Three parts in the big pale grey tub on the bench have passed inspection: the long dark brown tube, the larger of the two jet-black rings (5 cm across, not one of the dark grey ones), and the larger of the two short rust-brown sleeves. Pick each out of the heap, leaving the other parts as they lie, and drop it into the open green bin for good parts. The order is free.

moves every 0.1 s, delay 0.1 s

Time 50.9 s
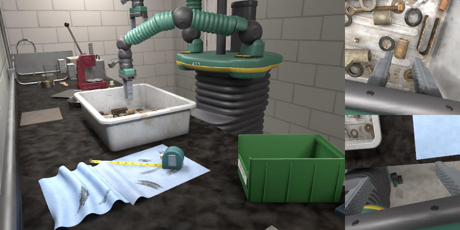C518 R456510633500600500440500580110e534429638 L443583573501600500453501588036e513489549

hold
hold
hold
L502499498
L503499498
hold
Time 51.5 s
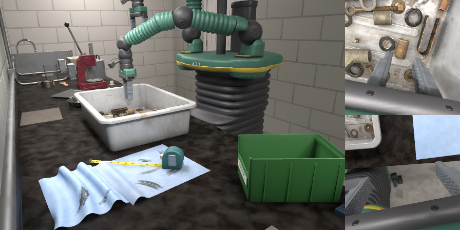C518 R456510633500600500440500580110e534429638 L443584573501600500453501588036e513489549

hold
hold
L501504500
L501511500
L501519499
L501525499
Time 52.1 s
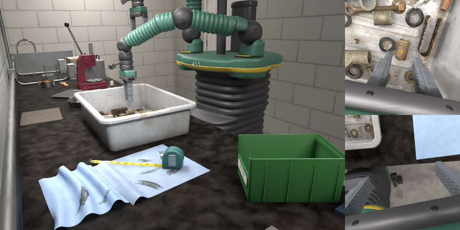C518 R456510633500600500440500580110e534429638 L443587573501600500453501588036e512492549

L501525500e498521498
L501521500500499501500e499519495
L501516499e500513498
L502512499
L502509500
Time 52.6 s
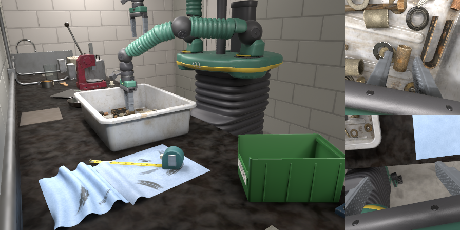C518 R456510633500600500440500580110e534429638 L443599572500600500453500588036e511500549

L501507501
L501504500
hold
hold
L502498500500500500464
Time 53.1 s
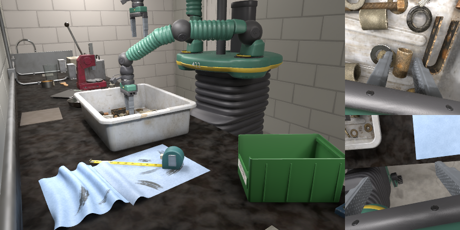C518 R456510633500600500440500580110e534429638 L443603572500600500453500588036e511502549

hold
hold
hold
hold
hold
L501493500
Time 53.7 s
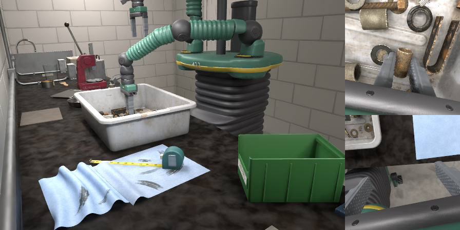C518 R456510633500600500440500580110e534429638 L443603572500600500453501588024e511502549

L501487500
L502481500e502491495
L502478500
L501472499
L502469500
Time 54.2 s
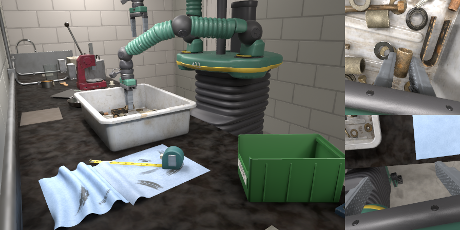C518 R456510633501600500440500580110e534429638 L443593572500600500453500588024e512496547

L502473500
L502481500
L502490500
hold
hold
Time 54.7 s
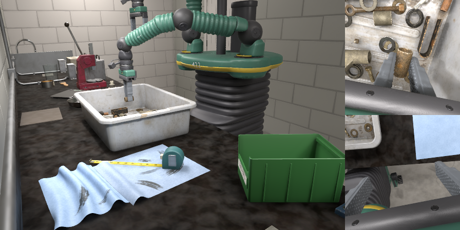C518 R456510633500600500440500580110e534429638 L443585572500600500453500588024e513491547

L502490500
L502480499
L504467496
L507458492499500500500
L516456481e514469482
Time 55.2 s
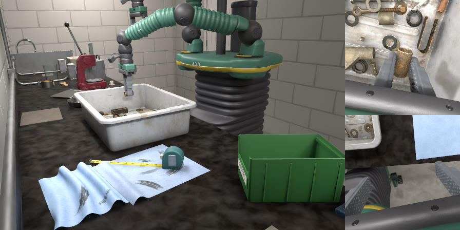C518 R456510633501600500440500580110e534429638 L444573571500600499453501588024e515483545

L524461471499500500500e520466473
L530472461499500500500e525467469
L534482456499500499500e527472470
L536490455499500499500e528476471
L535495454499500499500
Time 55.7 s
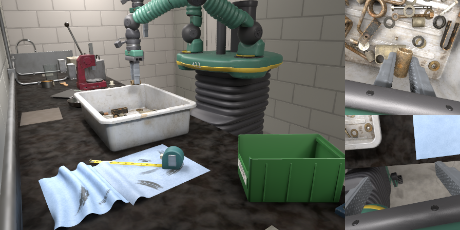C518 R456510633501600500440500580110e533429638 L458560551499600497453502588024e529465529

L535498454
L536499454499500499500
L536499455e530486479
L536498455499500500500e530488480
L535498455499500500500e530489483
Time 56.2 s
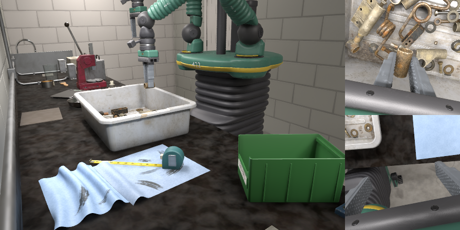C518 R456510633501600500440500580110e533429638 L476560526499600495453504588024e546456517

L535499454e529491486
L535499454498500499500e528493488
L535498455e528494488
L535498455
L535499455499500500500
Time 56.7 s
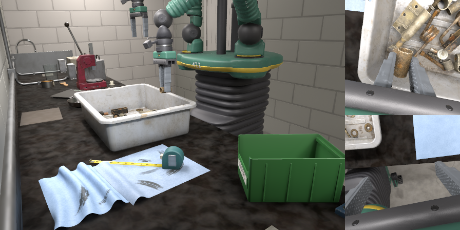C518 R456510633501600500440500580110e533429638 L494560501500600494453505588024e561451510

L536499455
L535498455498500500500
L534498455e524502490
L535499455e524505489
L535499455499499500500e523505489
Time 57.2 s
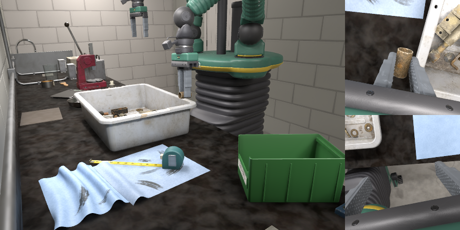C518 R456510633501600500440500580110e533429638 L512560476499600492453507588024e575451505

L535498456498499500500e521506490
L534498456
L534499456498500500500
L534498455
L535498455
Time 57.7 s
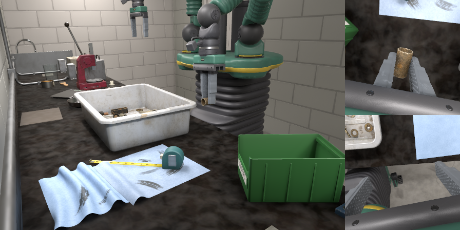C518 R456510633500600500440500580110e533429638 L529560451499600490453508588024e586455499

L535498456498500499500e516515488
L534499456e515517487
L534499456498500500500e513518487
L534498456498500500500e511520487
L534498456498500500500
